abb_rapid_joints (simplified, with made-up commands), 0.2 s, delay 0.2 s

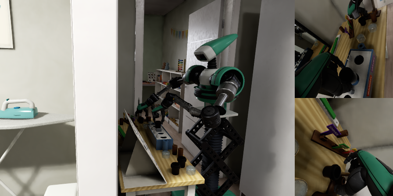R joints 39 74 -61 116 18 -76 55, 442 -403 72, -8 -49 -87, 99 -17 0, 46, tips 15 5 124, 15 89 125, 6 44 74, -10 40 66, -21 40 59. L joints 51 33 -67 119 41 -69 26, 400 -35 124, 0 0 -100, -66 75 0, 28, tips 14 -17 124, 15 -74 125, 6 -45 63, -10 -43 56, -22 -42 51. Torso joints 290. Base. Camera 826 1310 549, -24 -95 -18, -97 24 3
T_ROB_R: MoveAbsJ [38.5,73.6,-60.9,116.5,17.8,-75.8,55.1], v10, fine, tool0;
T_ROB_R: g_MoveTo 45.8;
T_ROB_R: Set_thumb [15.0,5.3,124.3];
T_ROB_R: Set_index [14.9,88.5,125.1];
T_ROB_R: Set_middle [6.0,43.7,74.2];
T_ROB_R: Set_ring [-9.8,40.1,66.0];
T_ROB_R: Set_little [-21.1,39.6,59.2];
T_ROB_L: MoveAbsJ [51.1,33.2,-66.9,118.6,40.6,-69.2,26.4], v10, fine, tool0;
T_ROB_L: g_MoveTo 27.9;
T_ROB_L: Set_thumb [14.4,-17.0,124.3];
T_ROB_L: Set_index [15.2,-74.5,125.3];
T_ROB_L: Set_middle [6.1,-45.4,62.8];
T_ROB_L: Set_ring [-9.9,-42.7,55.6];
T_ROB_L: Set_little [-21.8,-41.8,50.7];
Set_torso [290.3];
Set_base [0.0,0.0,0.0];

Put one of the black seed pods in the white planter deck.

T_ROB_R: g_MoveTo 46.0;
T_ROB_R: Set_thumb [14.9,5.4,124.3];
T_ROB_R: Set_index [14.8,88.3,125.1];
T_ROB_R: Set_middle [6.0,43.7,74.6];
T_ROB_R: Set_ring [-9.9,39.9,65.2];
T_ROB_R: Set_little [-21.6,39.7,58.9];
T_ROB_L: MoveAbsJ [50.1,33.3,-67.8,117.7,39.2,-68.1,26.2], v20, fine, tool0;
T_ROB_L: g_MoveTo 12.7;
T_ROB_L: Set_thumb [16.0,-35.3,121.4];
T_ROB_L: Set_index [17.2,-56.8,121.3];
T_ROB_L: Set_middle [6.1,-45.5,62.8];
T_ROB_L: Set_ring [-9.9,-43.0,55.3];
T_ROB_L: Set_little [-21.5,-41.8,50.7];
Set_base [0.0,-0.1,0.0];
